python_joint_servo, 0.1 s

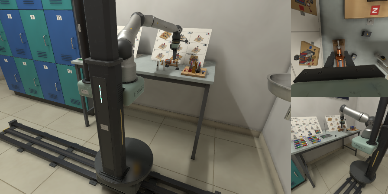R joints -17 65 -63 72 56 75 -136, 662 -151 829, 0 -1 -100, -100 -5 1, 32. Torso joints 428. Base. Camera -733 -447 1141, 83 33 -44, 38 -92 2
arm.servo_j([-0.301, 1.136, -1.103, 1.248, 0.984, 1.314, -2.382])
arm.gripper.move(0.032)
torso.move(0.428)
base.move(0.000, 0.000, 0.000)

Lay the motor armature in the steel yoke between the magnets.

arm.servo_j([-0.302, 1.138, -1.100, 1.247, 0.986, 1.311, -2.380])
